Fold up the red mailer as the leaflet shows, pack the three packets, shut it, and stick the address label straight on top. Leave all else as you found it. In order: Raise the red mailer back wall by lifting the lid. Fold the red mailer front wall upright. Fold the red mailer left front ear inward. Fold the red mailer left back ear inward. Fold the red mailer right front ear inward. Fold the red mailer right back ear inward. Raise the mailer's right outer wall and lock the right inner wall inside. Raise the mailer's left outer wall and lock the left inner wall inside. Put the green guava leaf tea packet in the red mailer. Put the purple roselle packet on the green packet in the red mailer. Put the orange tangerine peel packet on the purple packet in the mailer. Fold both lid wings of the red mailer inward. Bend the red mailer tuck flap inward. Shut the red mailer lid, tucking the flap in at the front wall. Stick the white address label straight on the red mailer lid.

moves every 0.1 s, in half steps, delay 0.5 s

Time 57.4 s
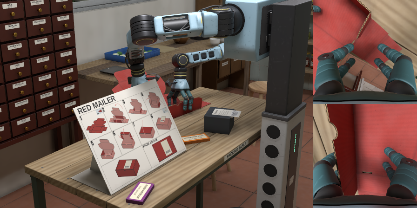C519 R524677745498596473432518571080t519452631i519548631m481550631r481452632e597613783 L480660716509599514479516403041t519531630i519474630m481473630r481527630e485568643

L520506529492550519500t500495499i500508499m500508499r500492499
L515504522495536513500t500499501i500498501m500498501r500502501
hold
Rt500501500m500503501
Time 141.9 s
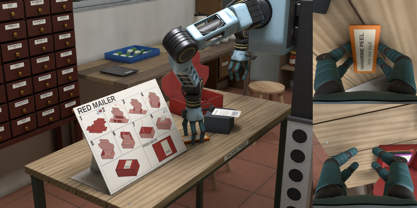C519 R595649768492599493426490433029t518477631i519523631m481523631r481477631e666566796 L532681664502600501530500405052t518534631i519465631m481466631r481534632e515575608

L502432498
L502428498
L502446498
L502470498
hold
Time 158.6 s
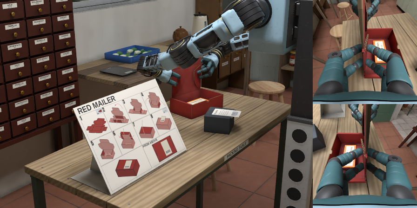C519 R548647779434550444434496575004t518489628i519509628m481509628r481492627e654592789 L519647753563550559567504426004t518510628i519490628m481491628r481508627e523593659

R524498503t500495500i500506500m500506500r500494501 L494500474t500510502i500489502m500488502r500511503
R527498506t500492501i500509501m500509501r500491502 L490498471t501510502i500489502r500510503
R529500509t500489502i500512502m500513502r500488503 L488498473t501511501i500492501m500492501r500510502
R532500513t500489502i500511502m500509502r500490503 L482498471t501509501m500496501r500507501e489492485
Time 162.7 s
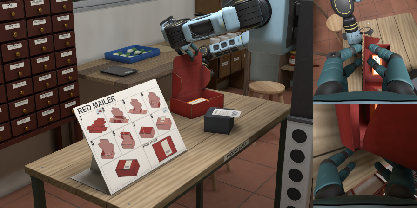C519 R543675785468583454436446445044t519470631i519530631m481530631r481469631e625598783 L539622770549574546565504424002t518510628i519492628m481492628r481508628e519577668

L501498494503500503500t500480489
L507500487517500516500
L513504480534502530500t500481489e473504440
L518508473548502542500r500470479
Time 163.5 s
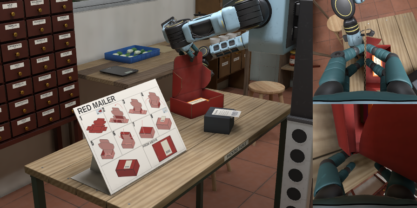C519 R542674785468583454436445445044t519470631i519530631m481530631r481469631e625598783 L540623770547574547565507425000t518507629i519494629m481494629r481507629e518577667

L520526476554506551500
L521530478553508553500t500483491i500530479m500529479r500469478
L519532482553506555500
L516534485551504555500
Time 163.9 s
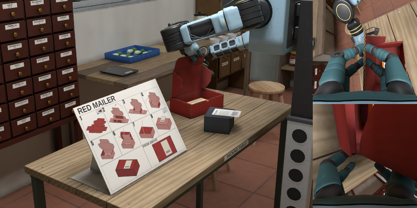C519 R543674785468583454437445445044t519470631i519530631m481530631r481469631e625598783 L542623767530568567559542431000t519506628i519493629m481495629r481507629e513578655

Ri500501501 L513536489551502557500
L510538490548502558500
L508540494548500560500
L503542495546498560500
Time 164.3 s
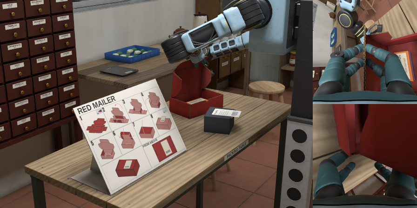C519 R542674785468583454436445445044t519470631i519530631m481530631r481469631e625598783 L545626763516551584541574447000t519506628i519493629m481495629r481507629e515588644

L500544498545496562500
L498546500543494561500
L496544499536492558500t500485492i500528482m500526483r500471481
L499524496508494527500t500490495i500521488m500519489r500478487
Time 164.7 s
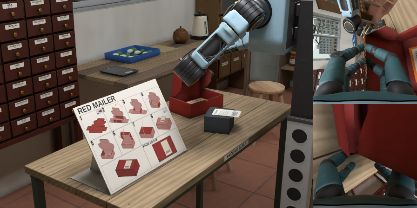C519 R542674785468583454436445445044t519470631i519530631m481530631r481469631e625598783 L547630762506528596515595471000t519506629i519494629m481495629r481507629e528605635

L503500495479496493500t500494497i500514493m500512493r500485492
L506478493457498465500t500497499i500505498m500504498r500495498
L504470493447498453500t500500499i500499500m500499500r500501500
L502472490444498448500t500502500i500497500m500497500r500502500
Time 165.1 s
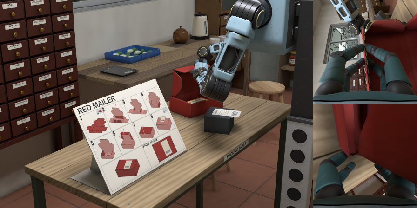C519 R542674785468583454436445445045t519470631i519531632m481530631r481469631e625598783 L547635762502502600484599498000t519506629i519494629m481495629r481508630e553620632

L500476490442498450500t500500499i500500499m500499500r500499499
L500478492445500453500t500502500i500499500m500498500r500501499
L499476494449500455500t500506500i500495500m500493500r500505500
L499474496454500459500t500508501i500491501m500489501r500508501
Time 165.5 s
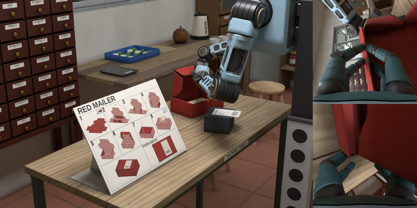C519 R543674785468583454437445445045t519470631i519531632m481530631r481469631e625598783 L548636762500505600478598496000t519508630i519493629m481495629r481509630e554620632

L501470494458500462500t500507501i500490501m500490501
L514466483469502472500t500507501i500491501m500492501r500507501
L528464469477502482500t500508501i500493501m500493501r500507501
L537462465480494489500
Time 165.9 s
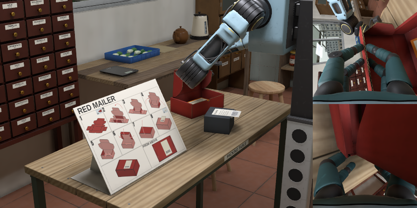C519 R542674785468583454436445445045t519470631i519531632m481530631r481469631e625598783 L548631761504533594506594467003t519509629i519490629m481492629r481511630e526603636

L538460468474484490500t500506500i500496500m500495500r500506500
L532460479464472488500t500503500m500496500
L525462489455462483500t500504500i500496500m500495500r500505500
L521462499449456482500r500503500
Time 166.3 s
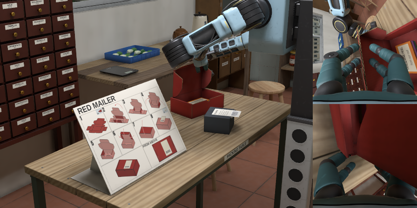C519 R542674785468583454436445445045t519470631i519531632m481530631r481469631e625598783 L548628760513553584525580446022t519518630i519480631m481481630r481518631e515587643

L518464500451454482500
L515472499464466488500
L509484498479480493500
hold
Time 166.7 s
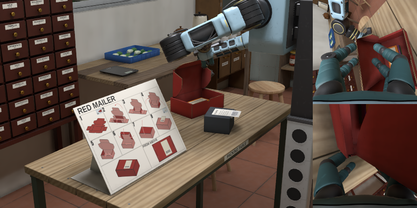C519 R542674785468583454436445445045t519470631i519531632m481530631r481469631e625598783 L553622755511563577534570438035t519525631i519475631m481475631r481525631e513584644

hold
hold
hold
hold
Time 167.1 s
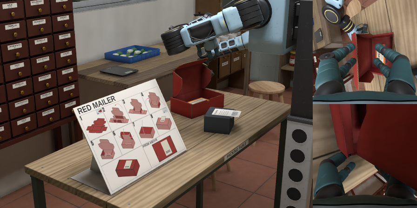C519 R542674785468583454436445445045t519470631i519531632m481530631r481469631e625598783 L556617755502581559555549432040t519528631i519472631m481472631r481528631e515580657

hold
hold
hold
L491478514507500504500t500503500i500497500m500497500r500503500e497484505
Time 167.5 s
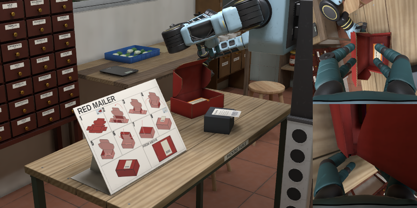C519 R542674785468583454436445445045t519470631i519531632m481530631r481469631e625598783 L556616755501583556558545432040t519528631i519472631m481472631r481528631e515579659

L479458528512500509500
L473448539512500509500r500503500
L471458538509500506500
L468478542500500498500
L463500543490500491500
L461518544483500486500
L462528542479500483500
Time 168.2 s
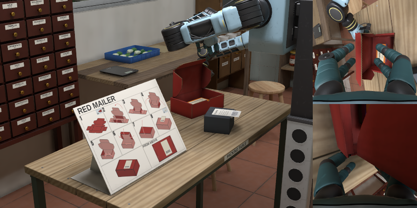C519 R542674785468583454436445445045t519470631i519531632m481530631r481469631e625598783 L554613757498581559557549434044t519530631i519470631m481470631r481530631e515578660

L468542534482498481500
L479554522485500484500
R503496497 L498552502490500490500
L512544482493500494500
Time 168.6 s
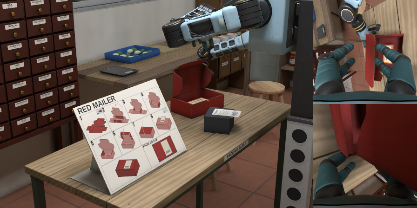C519 R542674785468583454436445445045t519470631i519531632m481530631r481469631e625598783 L549610765499581558557548433045t519531631i519469631m481469631r481531631e516575664

L526534469
L529530464
L529532464498500498500
L526534467e496516481
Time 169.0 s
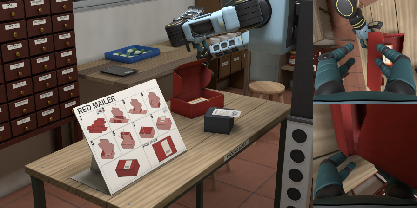C519 R542675785468583454436445445045t519470631i519531632m481530631r481469631e625598783 L544617770508587549561535429045t519531631i519469631m481469631r481531631e519575669

L526538469498500498500r500502500e498514483
L525542471r500503500
R500498498 L525542471
L525542471r500504501
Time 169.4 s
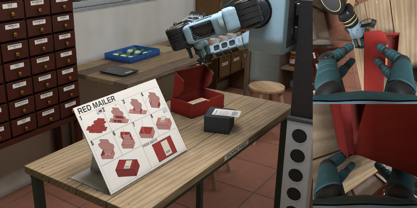C519 R543674785468583454436445445045t519470631i519531632m481530631r481469631e625598783 L547623766509588547562532428045t519531631i519469631m481469631r481530631e519579668

L523542470498500500500r500505501
L523542472
L520544474
L519544478500500498500
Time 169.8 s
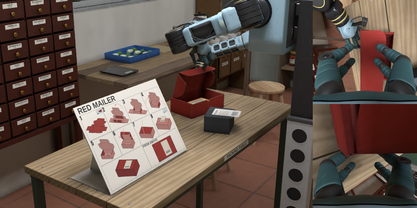C519 R543674785468583454436445445045t519470631i519531632m481530631r481469631e625598783 L552630761510588546562531428045t519531631i519469631m481469631r481529630e519582664

L514548483
L509552488498500498500
L503552495497500497500
L500554500495500497500
